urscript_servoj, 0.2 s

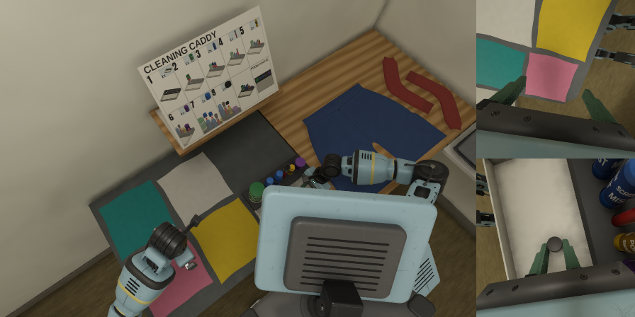R joints 66 78 -68 117 91 -55 -58, 372 -321 31, 2 42 -91, 100 -4 0, 27. L joints 104 42 -58 116 92 -116 -18, 436 202 285, 0 0 -100, -100 0 0, 110. Torso joints 416. Base. Camera 259 123 1210, 32 -24 -92, -60 -80 0
servoj([1.1573, 1.3652, -1.1931, 2.0334, 1.5929, -0.9616, -1.0195]) # right
rq_move(193) # right
servoj([1.8118, 0.7317, -1.0081, 2.0291, 1.6140, -2.0197, -0.3100]) # left
rq_move(0) # left
set_torso([0.416])
set_base([0.000, 0.000, 0.0000])

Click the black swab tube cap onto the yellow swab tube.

servoj([1.1520, 1.3600, -1.1957, 2.0268, 1.5882, -0.9562, -1.0218]) # right
rq_move(255) # right
set_base([0.000, 0.000, 0.0001])
